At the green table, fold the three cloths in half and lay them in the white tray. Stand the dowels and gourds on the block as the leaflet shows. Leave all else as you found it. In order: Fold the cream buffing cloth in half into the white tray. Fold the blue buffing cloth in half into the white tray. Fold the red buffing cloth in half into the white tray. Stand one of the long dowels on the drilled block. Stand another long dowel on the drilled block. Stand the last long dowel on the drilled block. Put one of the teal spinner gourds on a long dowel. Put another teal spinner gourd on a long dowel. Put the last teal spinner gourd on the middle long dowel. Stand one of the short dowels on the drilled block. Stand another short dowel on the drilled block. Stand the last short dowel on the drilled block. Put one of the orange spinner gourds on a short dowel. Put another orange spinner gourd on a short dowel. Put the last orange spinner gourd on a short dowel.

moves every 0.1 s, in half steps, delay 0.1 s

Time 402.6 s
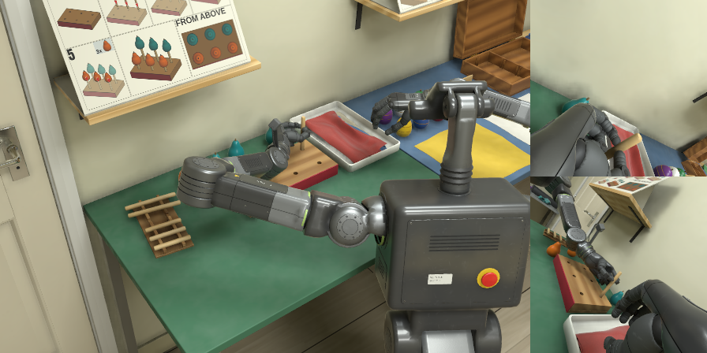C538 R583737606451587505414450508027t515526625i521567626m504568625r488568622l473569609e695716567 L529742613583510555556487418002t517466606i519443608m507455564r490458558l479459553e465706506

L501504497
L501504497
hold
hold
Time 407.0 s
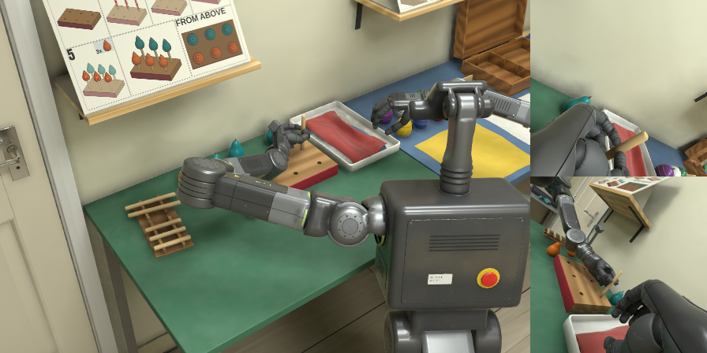C538 R583737606451587505414450508027t515526625i521567626m504568625r488568622l473569609e695716567 L528743613583510555556486418002t517466607i519444608m507455563r490457556l478458551e465706507

hold
Lt501498500i501503499m500501501r500500501
Lt501505508i499493510m499503512
Lt499521517i498474518m498495537r500501502l501500501
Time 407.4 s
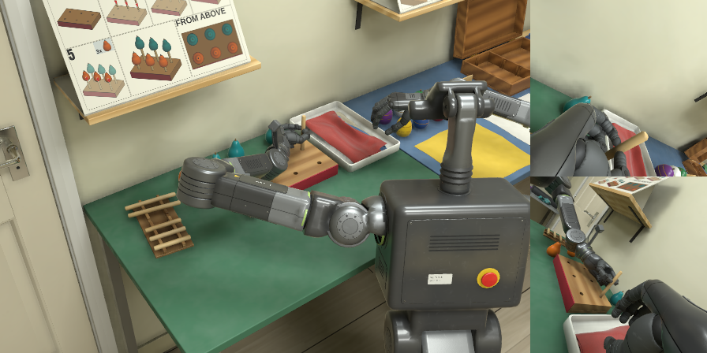C538 R583737606451587505414450508027t515526625i521567626m504568625r488568622l473569609e695716567 L528743613583510555556487418002t517467607i519444608m507455564r490458557l478459552e465706507

Lt498537516i501457515m499460557l500500503
Lt498538508i504459505m500444548r500502506l500501503
Lt500526500i506475498m498445524r500501504l501502506
L503496498t500512498i505491498m502473504
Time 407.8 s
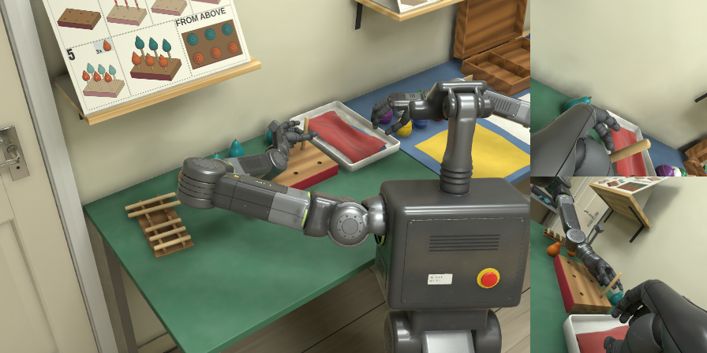C538 R583737606451587505414450508027t515526625i521567626m504568625r488568622l473569609e695716567 L528744613583510555556486418069t516500625i519404626m504427621r490459560l478459554e465706506

Li503497500m501486500r500500502l501501504
Lr500500502
Lt499501500m501495500r500500502
Lt499498501i500502501r500500502
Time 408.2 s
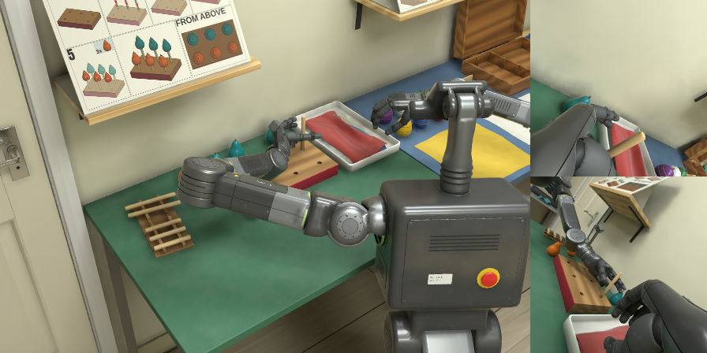C538 R583737606451587505414450508027t515526625i521567626m504568625r488568622l473569609e695716567 L529743613583510555556486418096t516512623i524394624m506395626r490460564l479461559e465706507

L501496497t500489501i500510501m500506499
L501494497501500502500t500489501i500515501m500512499
L500490496504500502500t500489500m500511500
L499488494505500504500t500489500i500510500m500512500
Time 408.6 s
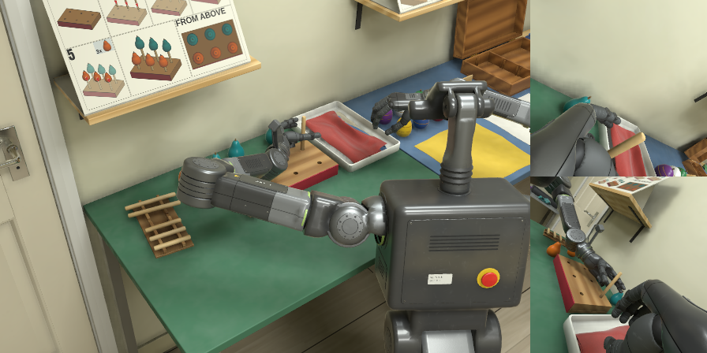C538 R583737606451587505414450508027t515526625i521567626m504568625r488568622l473569609e695716567 L528743613583510555556487418086t515503624i524404626m506400625r490460566l479461560e465706506

L499486494505500504500t500487500i500512500m500513500
L500486496504500502500t500486500i500512500m500512500
L500488496504500502500t500488500i500511500m500512500
L499488494505500501500t500489500i500512500m500512500
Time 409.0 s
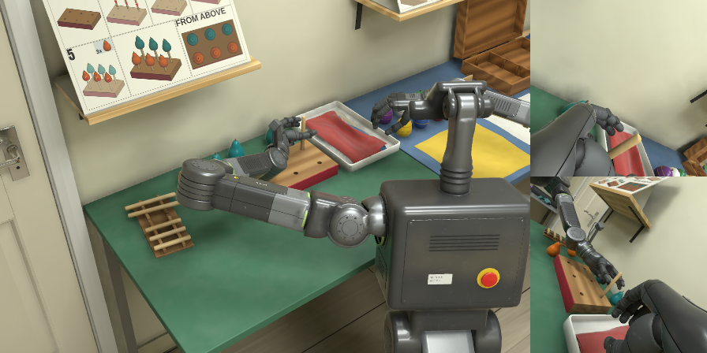C538 R583737606451587505414450508027t515526625i521567626m504568625r488568622l473569609e695716567 L528741612582511556556491418057t515489624i524419626m506415625r490460566l479461560e464706505

L499486494506500503500t500491500i500511500m500512500
L499486494505500504500t500491500i500506500m500510500
L499486494505500504500t500498500i500504500m500505500
L497486495504500502500t500497500m500503500
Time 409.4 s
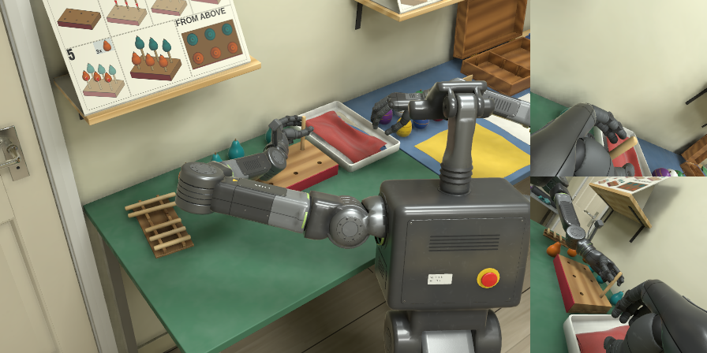C538 R583737606451587505414450508027t515526625i521567626m504568625r488568622l473569609e695716567 L527739612582510556557495418032t515477624i524431626m506429625r490460566l479461560e464707503

L497488495504500502500t500499500i500503500
L497488495504500502500t500494499i499504499m500503499r500500498l500499498
L499488494504500502500t500499500i500500499m500501500r499500500l500499500
L500490496504500502500t500499500i500499500
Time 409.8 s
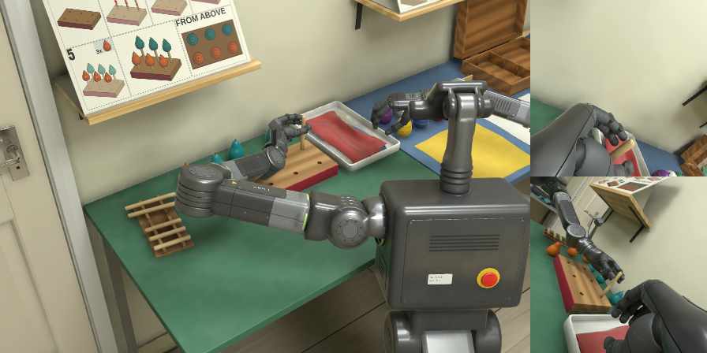C538 R583737606451587505414450508027t515526625i521567626m504568625r488568622l473569609e695716567 L527737611582510556557498418026t515474624i524434625m506433625r490460566l479461559e464708501

L501492497r500500501l500500501
hold
hold
Lt500497500i500503500m500503500
Lt500495500i500505500m500505500
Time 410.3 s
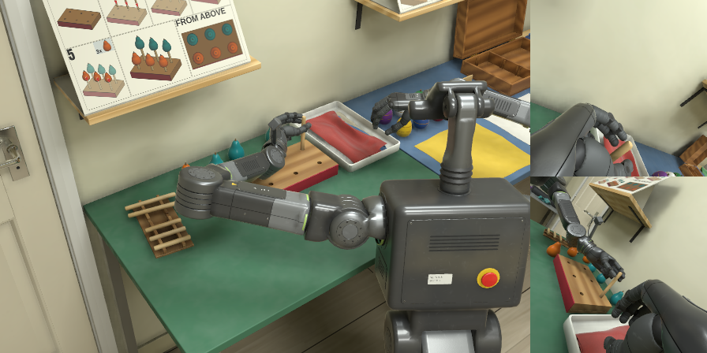C538 R583737606451587505414450508027t515526625i521567626m504568625r488568622l473569609e695716567 L526736611582510556557500418025t515473624i524433625m506433625r490460566l478460560e463709501

Li500505500
Lt500496500i500505500m500505500
Lt500496500i500505500m500505500
Lt500496500i500505500m500505500
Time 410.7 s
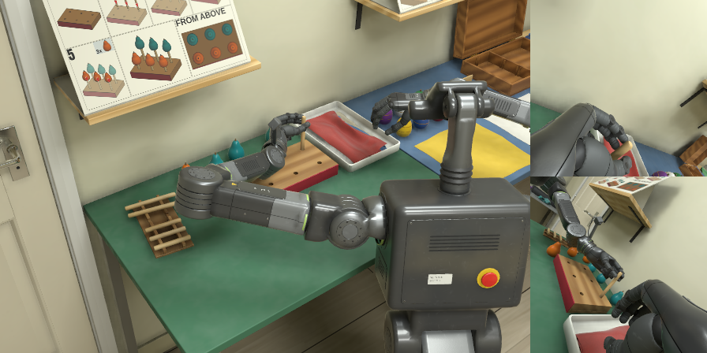C538 R583737606451587505414450508027t515526625i521567626m504568625r488568622l473569609e695716567 L526736611582510556557500418014t515468624i524439626m506439625r490460566l479460560e463709501

Lt500496500i500506500m500505500
Lt500501500i500506500m500501500
Lt500491497i499504498m500504498
Lt502476490i498510495m500510494r500500498l500500498
